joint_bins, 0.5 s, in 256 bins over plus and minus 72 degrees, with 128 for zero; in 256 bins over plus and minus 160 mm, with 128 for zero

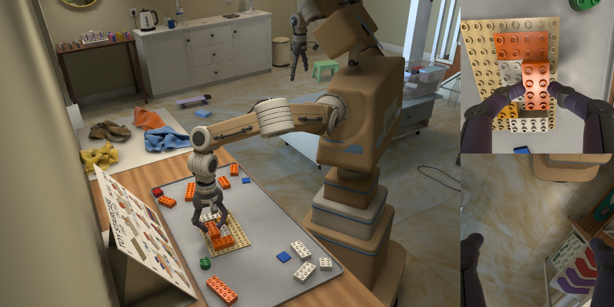R joints 154 22 -115 100 -84 53 69, 348 -213 272, 0 0 -100, 0 100 0, 126, tips 0 -74 146, 0 74 147. L joints 6 115 -28 88 -64 26 -37, 236 652 53, 0 0 -100, 57 82 0, 25, tips 0 20 145, 0 -21 146. Torso joints 353. Base. Camera -360 1306 814, 53 -69 -50, -82 -57 -8

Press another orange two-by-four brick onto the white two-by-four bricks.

128 128 128 128 128 128 128 255 128 128 128 128 128 128 129 132 134 133 123 130 137 132 128 159 132 128 93 135 128 128 128 128
